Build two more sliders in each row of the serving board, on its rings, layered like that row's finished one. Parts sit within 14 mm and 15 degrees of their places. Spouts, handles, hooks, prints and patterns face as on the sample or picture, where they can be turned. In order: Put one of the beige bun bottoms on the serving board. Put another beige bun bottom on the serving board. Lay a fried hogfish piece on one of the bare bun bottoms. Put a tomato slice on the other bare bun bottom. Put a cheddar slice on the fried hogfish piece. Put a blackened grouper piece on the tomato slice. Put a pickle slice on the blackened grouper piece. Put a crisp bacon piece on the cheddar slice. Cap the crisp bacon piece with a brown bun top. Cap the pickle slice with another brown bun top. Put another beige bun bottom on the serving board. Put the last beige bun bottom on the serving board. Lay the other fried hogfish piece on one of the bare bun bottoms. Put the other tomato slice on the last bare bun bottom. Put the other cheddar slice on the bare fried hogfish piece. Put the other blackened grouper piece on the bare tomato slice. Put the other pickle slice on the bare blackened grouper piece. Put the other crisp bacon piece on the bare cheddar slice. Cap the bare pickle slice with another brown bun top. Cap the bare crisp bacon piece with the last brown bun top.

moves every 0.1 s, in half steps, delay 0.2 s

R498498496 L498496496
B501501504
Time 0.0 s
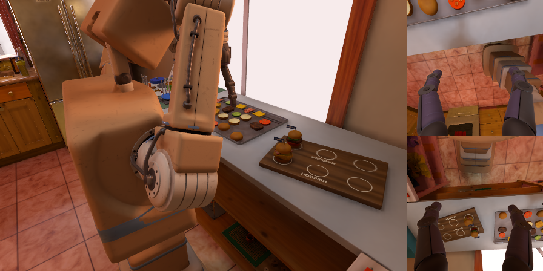C529 R509559414500600500451500587126t500426646i500574647e500498357 L475591499500600500549500413126t500575646i500426647e421511497

B502503516
B504506531
B507509544
B508511556
B509513564
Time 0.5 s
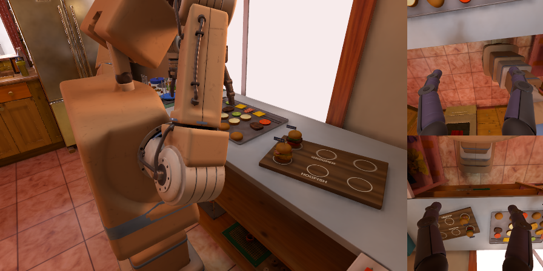C529 R506559424500600500442500582126t500426646i500574647e501498365 L462591505500600500558500418126t500575646i500426647e411512497

B510514570
L500496496 B510515572
B510514568
B509512563
B508510554
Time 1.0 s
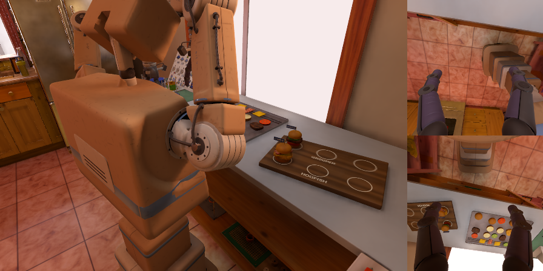C529 R493559445501600500425501566126t500426646i500574647e504498388 L432591514500600500575500434126t500575646i500426647e382512493

B506508541
B504506526
B502503513
B502501508
B504501515
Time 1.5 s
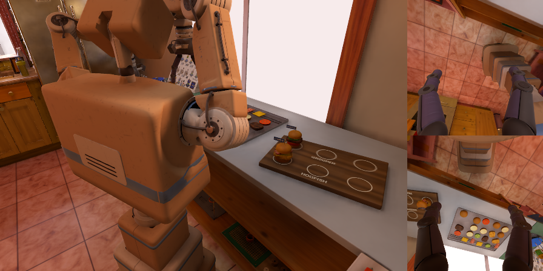C529 R484559455501600500416501555126t500426646i500574647e503498400 L415591515500600500584500445126t500575646i500426647e368511488

B507502527
B510503539
B513504551
B515505560
B516506566
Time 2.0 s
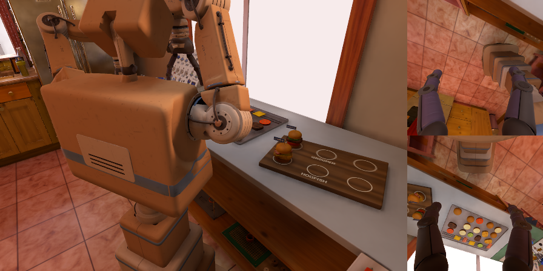C529 R477559465500600500410501543126t500426646i500574647e502498411 L399591514500600500590500457126t500575646i500426647e358512482

B518507573
B520507576
B520506576
B519507577
B518507573
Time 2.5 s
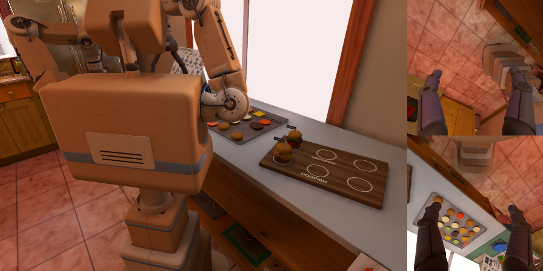C529 R460559480501600500402501519126t500426646i500574647e498498436 L373591508500600500598500481126t500575646i500426647e340512465

B518506569
B516505562
B513504552
B511504544
B508503532
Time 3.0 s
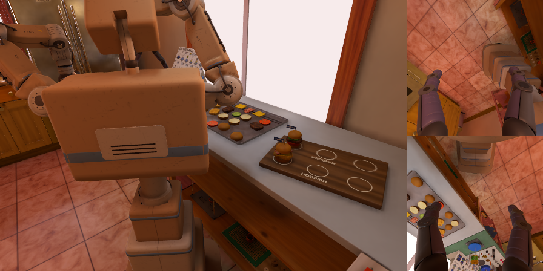C529 R441559490501600500400501494126t500426646i500574647e488498456 L349591496500600500600500506126t500575646i500426647e328511446

B505502520
hold
hold
B500500500
hold
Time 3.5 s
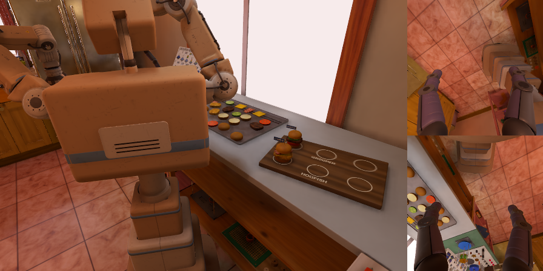C529 R436559491501600500401501488126t500426646i500574647e485498461 L344591492500600500599500512126t500575646i500426647e325511441

R497500495496498502500
R492502488493494504500
R486504480487490506500
R480504474483486511500
R472502467478482513500
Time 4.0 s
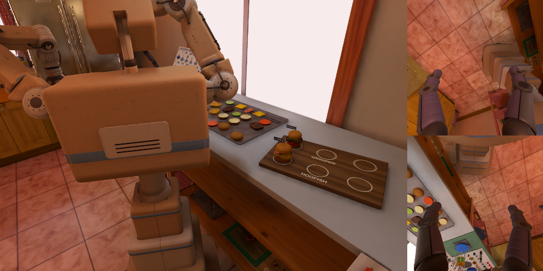C529 R432559489497600493402496482126t500426646i500574647e484499463 L343591492500600500599500512126t500575646i500426647e325511441

R470498461474480515500e505512529
R466494454469476518500e511514535
R468486449464474522500
R470476444458470528500
R474466444456468528500e513532554
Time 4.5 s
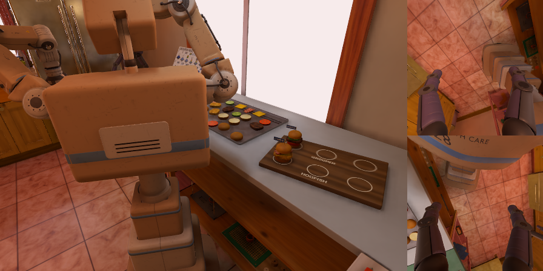C529 R423558476486592464410473466126t500426646i500574647e486502471 L343591492500600500599500512126t500575646i500426647e325511441

R480452445453464532500e515536557
R489438452450462538500e517544561
R504428462450460543500e519552564
R518422478449460545500e520560564
R533416495449460550500e521570565
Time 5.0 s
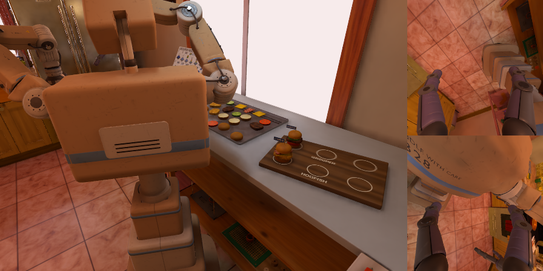C529 R419542463481561423440431460126t500426646i500574647e491512486 L343591492500600500599500512126t500575646i500426647e325511440

R549416518451462555500e524578562
R566426539457464562500e526584556
R579438557459468567500e525596555
R584452570462474568500e516604546
R585468576464480571500e506612535
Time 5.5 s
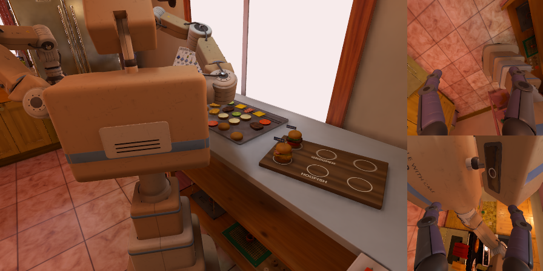C529 R435521472490516402499401484126t500426646i500574647e498532502 L343591492500600500599500512126t500575646i500426647e325511440

R577480574464488571500e492610524
R568486574460496569500e479608512
R561490573458502563500e466602499
R557498574452506557500e463596489
R560512584447510555500e462590481
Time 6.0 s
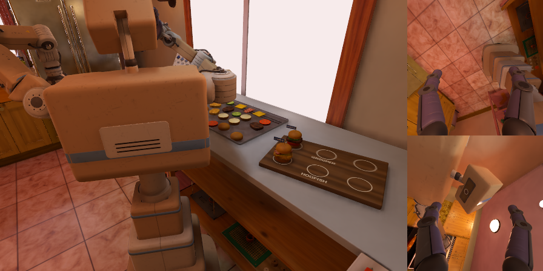C529 R453516493496478403558420516126t500426646i500574647e497560507 L343591492500600500599500512126t500575646i500426647e325511440

R567528594440514554500e456588475
R575542597438516551500e463580469
R588548597438516551500e471564472
R602544588448512553500e479536479
R614538577458508554500e486512489
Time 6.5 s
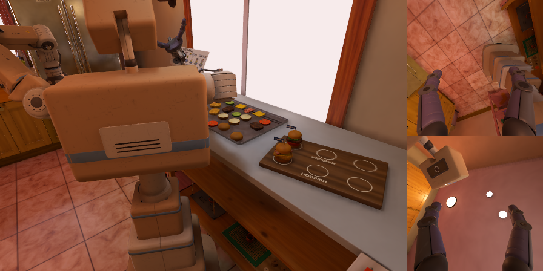C529 R470523518503434425588466533126t500426646i500574647e489583501 L343591492500600500599500512126t500575646i500426647e325511440

R626532565467504559500
R631530553474504564500
R635528543479510571500
R632524528479520575500
R633520517474534582500
